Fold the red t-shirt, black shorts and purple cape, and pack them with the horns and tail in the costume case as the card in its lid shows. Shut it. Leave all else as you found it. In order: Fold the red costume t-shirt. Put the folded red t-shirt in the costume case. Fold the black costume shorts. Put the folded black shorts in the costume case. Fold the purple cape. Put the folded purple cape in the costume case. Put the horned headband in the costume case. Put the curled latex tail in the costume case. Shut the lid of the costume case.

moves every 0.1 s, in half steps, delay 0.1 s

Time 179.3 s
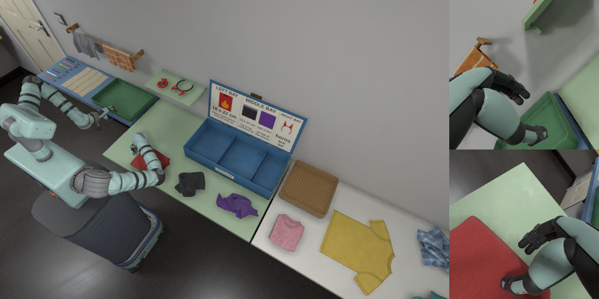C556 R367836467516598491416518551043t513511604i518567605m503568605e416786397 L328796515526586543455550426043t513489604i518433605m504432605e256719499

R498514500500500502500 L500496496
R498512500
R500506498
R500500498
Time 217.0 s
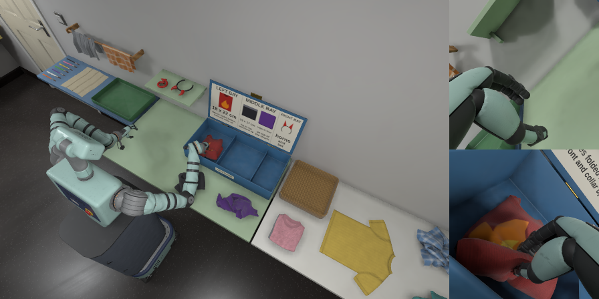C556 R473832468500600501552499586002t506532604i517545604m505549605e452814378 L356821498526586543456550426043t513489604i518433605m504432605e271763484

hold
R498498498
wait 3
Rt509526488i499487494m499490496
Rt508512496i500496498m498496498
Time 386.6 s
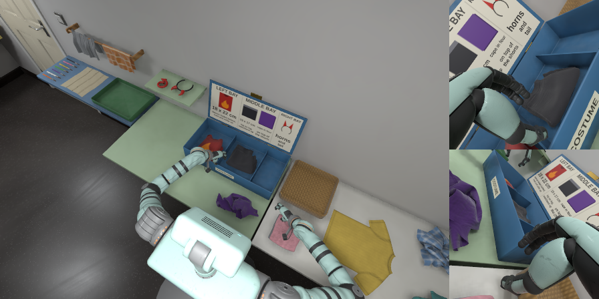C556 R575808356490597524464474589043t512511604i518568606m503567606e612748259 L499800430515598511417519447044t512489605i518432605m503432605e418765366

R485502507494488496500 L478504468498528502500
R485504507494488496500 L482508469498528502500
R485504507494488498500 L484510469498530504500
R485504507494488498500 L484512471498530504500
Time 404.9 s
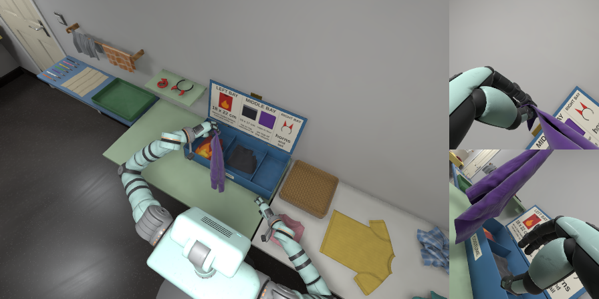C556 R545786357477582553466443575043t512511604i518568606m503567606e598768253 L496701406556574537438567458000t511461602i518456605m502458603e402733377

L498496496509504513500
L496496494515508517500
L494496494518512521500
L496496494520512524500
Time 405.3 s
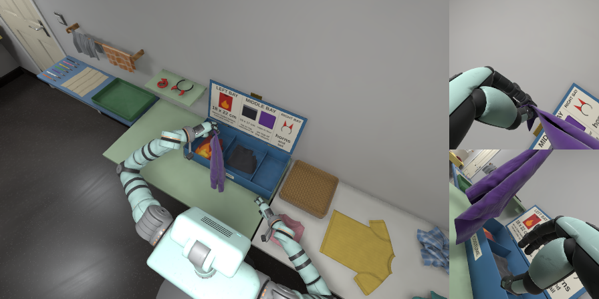C556 R545786357477582553467443575043t512511604i518568606m503567606e598768253 L495701406551576540432564465000t511461602i518456605m502458603e401730377

L496496494520512526500
L494496494522512524500
L494496494522512522500e500486502
L494496494522512522500
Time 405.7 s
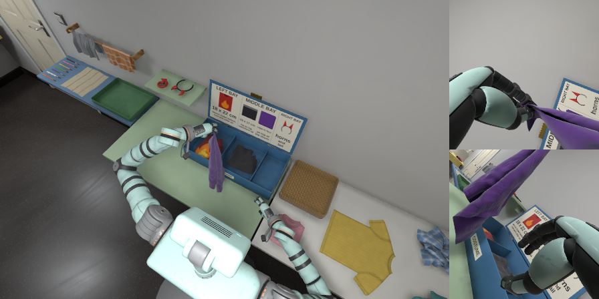C556 R545786357477582553467443575043t512511604i518568606m503567606e598768253 L494701405540578548418554481000t511461602i518456605m502458604e400724377

L494496494522512522500
L494498494520512522500
L494498494520512522500
L494496494520512522500e504492504
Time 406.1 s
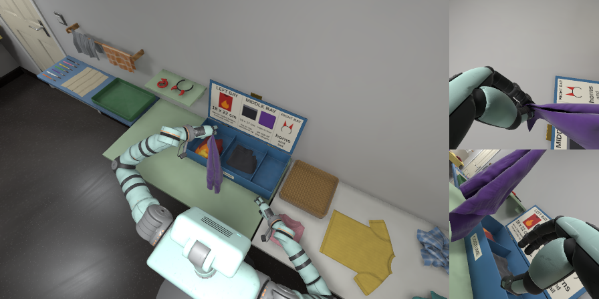C556 R545786357477582553467443575043t512511604i518568606m503567606e598768253 L492701405533575558409541498000t511461602i518456605m502458604e399721377

L496498494520512522500
L496498494522512522500
L494498494522512522500
L494498494522512522500
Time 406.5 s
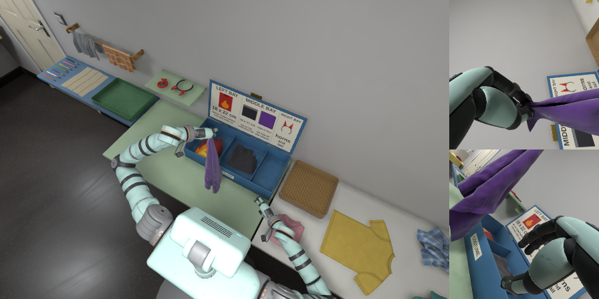C556 R545786357477582553466443575043t512511604i518568606m503567606e598768253 L491701405526569567404525512000t511461602i518456605m502458604e400719378

L494498494522512524500
L494498494520512526500
L494498494518510523500
L494498494517508519500
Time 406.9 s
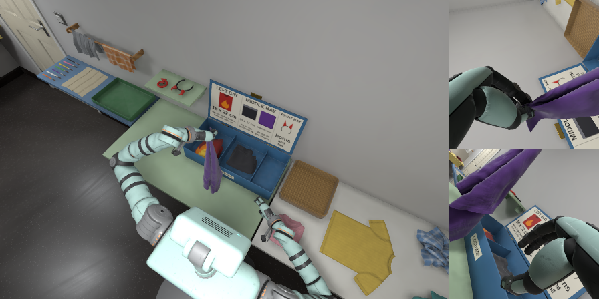C556 R545786357477582553466443575043t512511604i518568606m503567606e598768253 L490701404521562576403504523000t511461602i518456605m502457604e400715378

L496496496511506515500
L498496496
L500498496502500502500
hold
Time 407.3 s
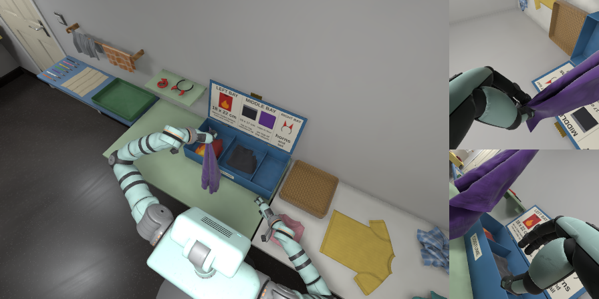C556 R545786357477582553467443575043t512511604i518568606m503567606e598768253 L489701404518557580404491528000t511461602i518456605m502457604e400712378

hold
hold
L498496498
hold
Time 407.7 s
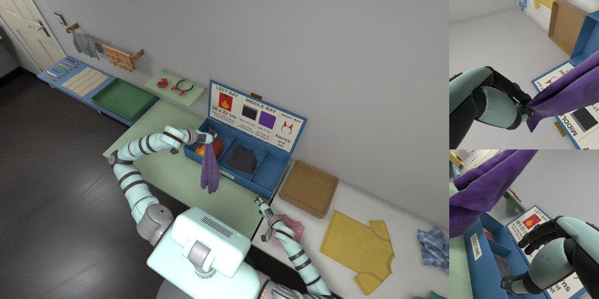C556 R545786357477582553467443575043t512511604i518568606m503567606e598768253 L489701404518557580404491527000t511461602i518456605m502457604e400712378

hold
hold
hold
hold
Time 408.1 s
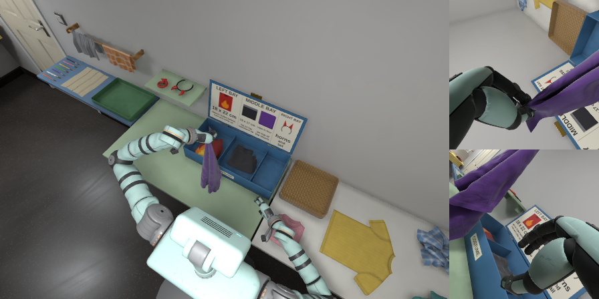C556 R545786357477582553466443575043t512511604i518568606m503567606e598768253 L489701404518557580404491527000t511461602i518456605m502457604e400712378

hold
hold
hold
hold
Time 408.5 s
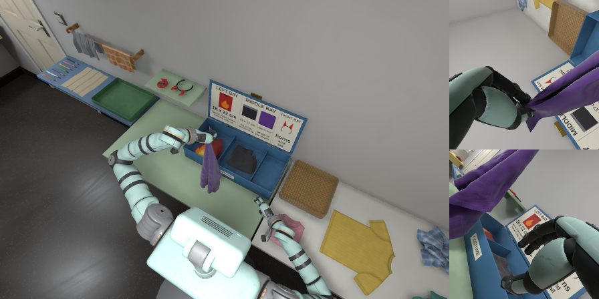C556 R545786357477582553467443575043t512511604i518568606m503567606e598768253 L489701404518557580404491527000t511461602i518456605m502457604e400712378

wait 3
R504498498498500504500 L502496494502506500500
R506500500495502510500t500501500i500499500m500499500 L505498492504512498500e506518502
R510502503493504516500 L507498490504518498500e508528505
R512504503489504519500 L507498490506522500500e506530504
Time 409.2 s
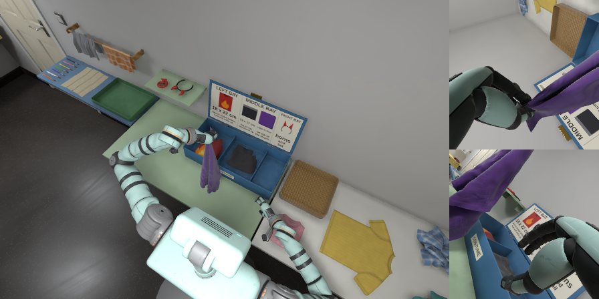C556 R546786358473582551470443577043t512512604i518567606m503567606e599768253 L490701403523555580406491533000t511461602i518456605m502457604e400714378

R512504503488504521500i500499500 L507500488506524500500e510530505
R512504505488504521500 L509498489506524498500
R512504505488504521500t500505499i500497499m500498499 L509498489506524498500
R512504505490504521500t500502500i500498500m500498500 L509498489506526498500
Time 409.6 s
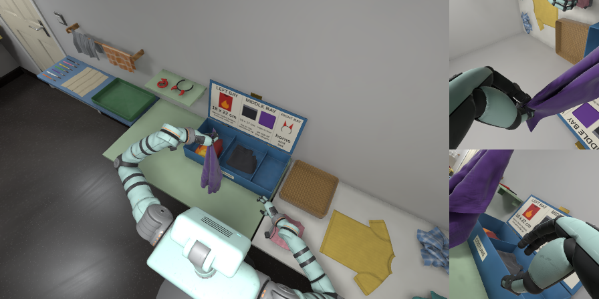C556 R549788359461581544482447583041t512512604i518566606m503566606e601765254 L492701401538552577414490549000t511461602i518456605m502457604e402720379

R510504505490504521500t500504500i500497500m500498500 L509498489506526498500
R508504505490504521500t500499500i500501500m500501500 L509498489506524498500
R508504505490504521500t500499500i500499500m500499500 L509498489506524496500
R506504504490504521500t500499500 L509498489504526496500
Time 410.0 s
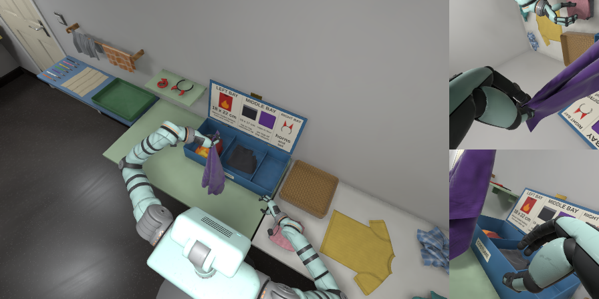C556 R550789360449577539493451587037t513515604i518564605m504565605e604762256 L495701399553548570425488565000t511461602i518456605m502457604e405726380

R506504504492502521500 L511498491504526498500
R506504504492502521500 L511498491506524498500
R506504504491502519500t500501500 L511500491506524496500
R502504504493502519500t501500500 L511498491504524496500
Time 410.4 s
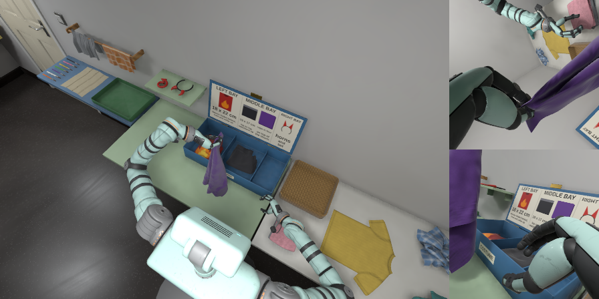C556 R551791362438570535502457590036t512514604i518563605m504564605e607756260 L497702397567544560438487578000t511461602i518456605m502457604e408730381

R504504506492502521500t500504500i500497500m500498500 L511498491504526496500
R506504506490502521500t500502500i500499500m500499500 L511498491504526496500
R508504505491502519500t500503500i500498500m500499500 L513500493504524496500
R502506504491502519500t500500501 L513500491504524494500
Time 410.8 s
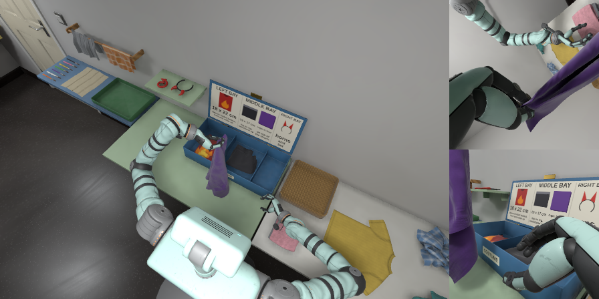C556 R552792364427560532511465593033t513517604i518562605m504562605e614739274 L501702396580539546456486589000t511461602i518456605m502457604e414734383

R498506504490502521500t500499500i500501500 L513498489504524494500e532516506
R498504506490502521500t500499500i500501500 L513498487504524496500
R497504508491504519500 L513498489504526496500
R495506508491504519500t500501500i500499500m500499500 L513498491504526494500
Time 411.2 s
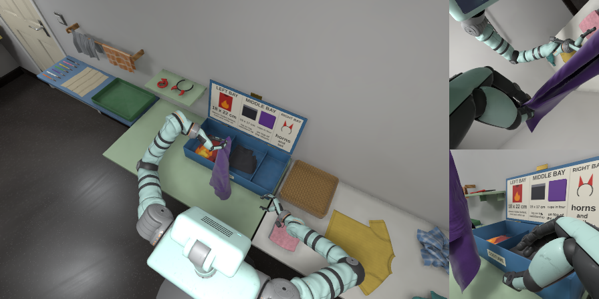C556 R552793365419551529517473595033t513516605i518562605m504562605e613736278 L504702394588535533471484594000t511461602i518456605m502457604e419736384

R493506508490502521500 L513500491504524494500
R493504510488504521500 L515500491504524494500
R493506510488504521500 L515498491502524494500
R493506508488504521500 L515498491502524494500
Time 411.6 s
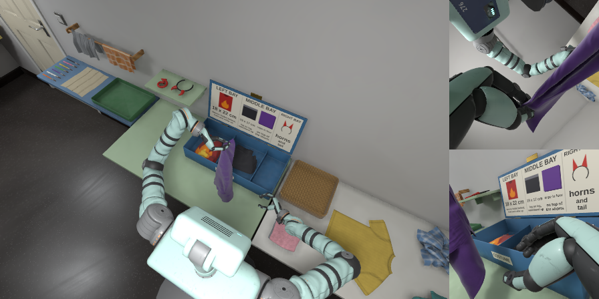C556 R551795368413540528524485596031t513517605i518561605m504561605e611737283 L507702392594530516489482598000t511461602i518456605m502457604e425737385

R491504509489504519500 L515500491504524494500
R491504509489504519500 L515498489504524494500
R494504506491502515500 L511498491502520496500
R494502504493502510500 L507498492502514498500
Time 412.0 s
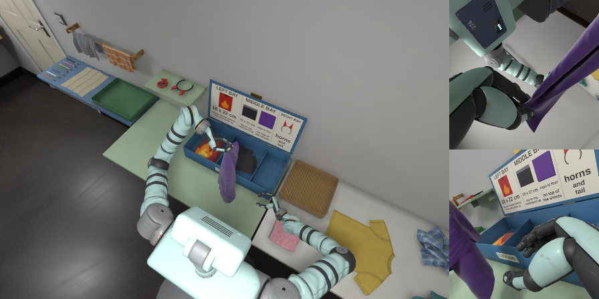C556 R549796370408528527527497596031t513517605i518561605m504561605e609738287 L511702390597526499506480598000t511461602i518456605m502457604e430737387

R496498502498502506500 L504498494
L500496496500502498500
hold
hold
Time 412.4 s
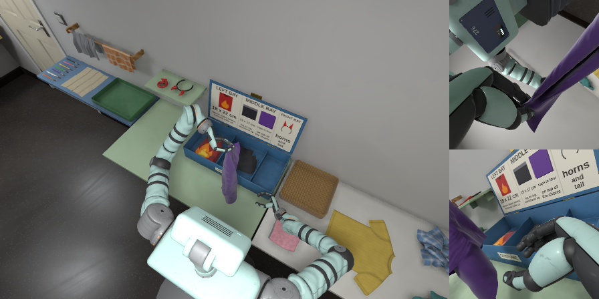C556 R548796371407525527528500596031t513517605i518561605m504561605e608739289 L511702389597525495510479597000t511461602i518456605m502457604e432737387

hold
hold
hold
hold
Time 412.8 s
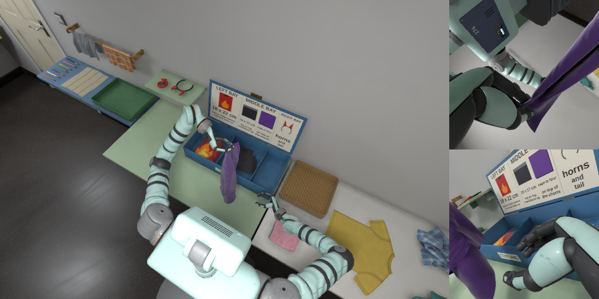C556 R548796371407526527528500596031t513517605i518561605m504561605e608739289 L511702389597525495510479597000t511461602i518456605m502457604e432737387

hold
hold
hold
hold
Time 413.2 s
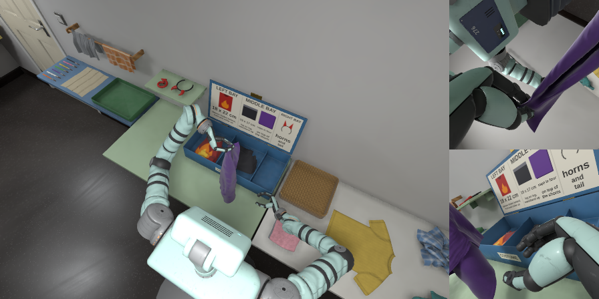C556 R548796371407526527528500596031t513517605i518561605m504561605e608739289 L511702389597525495510479597000t511461602i518456605m502457604e432737387

hold
hold
hold
hold
